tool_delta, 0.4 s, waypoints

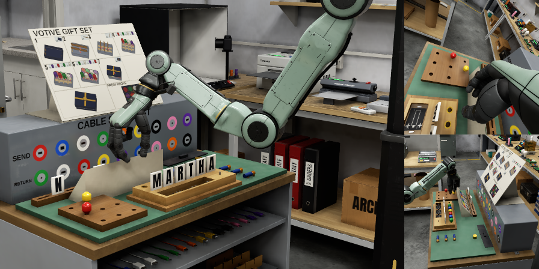R -186 479 1745, 14 99 3, -91 14 -40, 32, tips 19 31 149, 31 82 150, 9 82 150, -13 48 79. Base. Camera 627, 0 24 97, 100 -1 0

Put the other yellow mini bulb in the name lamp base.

R534626498504502461501t500501500i500500500m500500500r500500500 B500500500
